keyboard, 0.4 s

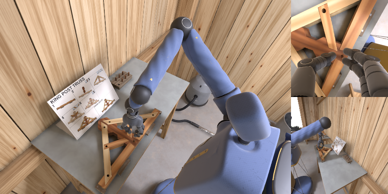R 17 923 538, 5 100 2, 98 -5 -20, 17, tips 0 -21 177, 15 19 178, -15 18 178. Base. Camera 1024, 7 74 66, 100 -10 0

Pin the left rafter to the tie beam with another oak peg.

> a25 r5 w110 j1 x1
